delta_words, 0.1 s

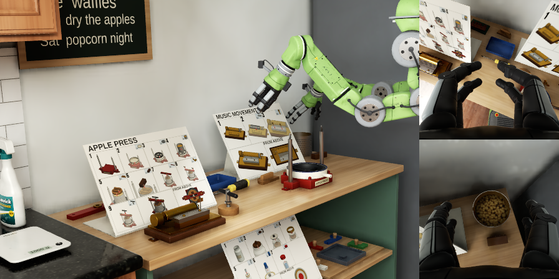R 420 405 2609, -32 78 54, 86 -1 52, 126, tips 19 -74 146, 18 74 146, -18 74 146, -18 -75 146. L 159 257 1949, -56 79 26, 44 2 90, 27, tips 18 22 146, 18 -21 146, -18 -21 146, -18 21 147. Base. Camera 592, -1 19 98, 100 4 0

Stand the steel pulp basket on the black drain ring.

R left 4 down 28 away 22 tipaway 1 cw 3t500501500i500500500m500500500r500500500 L close 1t500500500i500500500m500500500r500500500 B500500500
